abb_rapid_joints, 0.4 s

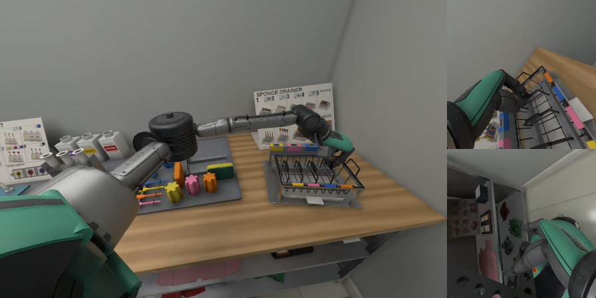R joints -53 5 13 81 139 -52 -28, 73 -222 583, 55 83 -9, 57 -45 -69, 96, tips 15 -12 123, 21 106 124, 4 106 125, -13 107 122, -28 104 102. L joints 96 24 -89 75 87 -42 -17, 639 -33 930, 25 -3 -97, -42 90 -14, 0, tips 15 -40 123, 23 -52 126, 6 -53 125, -10 -42 56, -22 -42 51. Torso joints 218. Base. Head 32 28. Camera 147 48 1284, 67 47 -58, 52 -85 -8
T_ROB_R: MoveAbsJ [-52.5,5.2,12.9,81.0,138.6,-52.1,-27.9], vmax, fine, tool0;
T_ROB_R: g_MoveTo 96.0;
T_ROB_R: Set_thumb [15.0,-12.1,123.0];
T_ROB_R: Set_index [21.1,105.7,124.2];
T_ROB_R: Set_middle [4.0,106.4,125.3];
T_ROB_R: Set_ring [-12.5,106.7,121.6];
T_ROB_R: Set_little [-28.2,104.4,102.2];
T_ROB_L: MoveAbsJ [95.6,23.8,-89.4,75.4,86.9,-42.1,-16.7], vmax, fine, tool0;
T_ROB_L: g_MoveTo 0.0;
T_ROB_L: Set_thumb [14.6,-39.6,123.5];
T_ROB_L: Set_index [23.4,-52.4,126.0];
T_ROB_L: Set_middle [6.0,-53.4,125.0];
T_ROB_L: Set_ring [-9.8,-42.0,56.0];
T_ROB_L: Set_little [-22.0,-41.8,50.9];
Set_torso [217.9];
Set_base [0.0,0.0,0.0];
Set_head [32.1,28.0];

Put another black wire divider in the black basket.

T_ROB_R: Set_thumb [14.9,-12.0,123.1];
T_ROB_R: Set_index [21.1,105.6,124.3];
T_ROB_R: Set_middle [3.9,106.3,125.3];
T_ROB_R: Set_ring [-12.6,106.7,121.6];
T_ROB_R: Set_little [-28.2,104.3,102.2];
T_ROB_L: MoveAbsJ [94.5,23.9,-89.6,75.4,86.2,-41.2,-16.8], vmax, fine, tool0;
T_ROB_L: Set_thumb [21.2,-79.7,99.4];
T_ROB_L: Set_index [17.7,-28.7,113.7];
T_ROB_L: Set_middle [4.4,-33.9,112.4];
T_ROB_L: Set_ring [-10.0,-41.8,56.6];
T_ROB_L: Set_little [-21.6,-41.8,50.8];
Set_base [0.0,0.1,0.0];
Set_head [31.9,28.0];
